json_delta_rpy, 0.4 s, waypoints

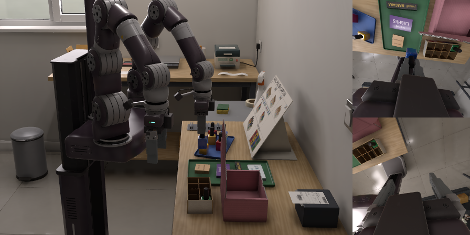R 258 -359 290, 0 0 -100, 0 -100 0, 94. L 327 29 214, 0 2 -100, 10 -99 -2, 16. Base. Camera 558 -1494 821, -20 92 -34, 98 21 -1

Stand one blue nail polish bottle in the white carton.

{"right": {"position": {"x": 0.8, "y": -0.9, "z": -0.5}}, "left": {"position": {"x": 34.0, "y": -154.7, "z": -39.5}, "rotation": {"roll": -0.8, "pitch": 0.1, "yaw": 5.1}, "grip": 0.00}}
